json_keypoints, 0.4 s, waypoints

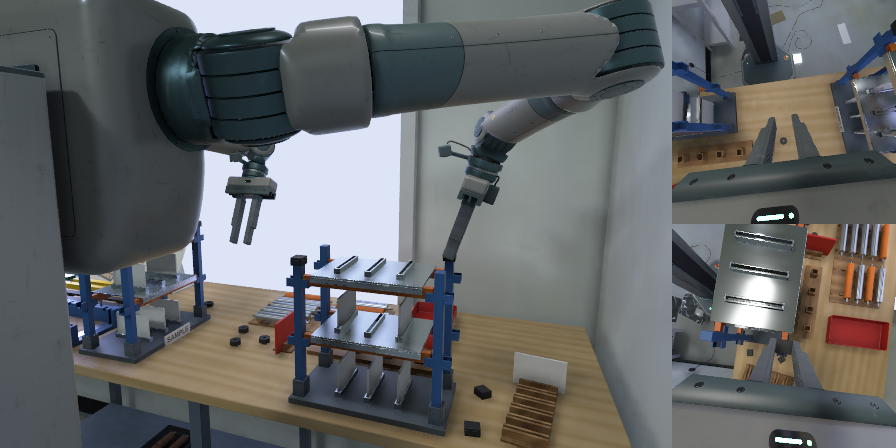R 590 -397 1125, 0 31 -95, 100 0 0, 29. L 617 139 1109, -43 0 -90, -1 100 1, 30. Base. Camera -373 -507 1342, 92 35 -17, 36 -93 0
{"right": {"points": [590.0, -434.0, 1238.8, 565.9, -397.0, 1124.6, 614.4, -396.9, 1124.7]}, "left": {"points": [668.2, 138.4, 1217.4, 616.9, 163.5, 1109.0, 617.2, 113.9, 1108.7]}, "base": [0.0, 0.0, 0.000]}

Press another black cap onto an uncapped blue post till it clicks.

{"right": {"points": [589.5, -434.1, 1225.3, 579.1, -397.3, 1111.1, 599.5, -397.2, 1111.1]}, "left": {"points": [668.2, 138.6, 1217.5, 616.7, 163.6, 1109.2, 617.1, 114.1, 1108.9]}}
